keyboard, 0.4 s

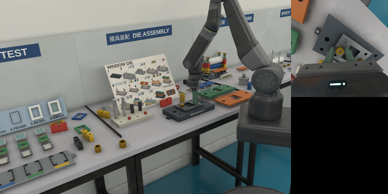R 242 540 1338, 0 100 0, -34 0 -94, 35. Base. Camera 600, -2 35 94, 100 7 0

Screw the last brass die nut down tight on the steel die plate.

> a2 r3 q29
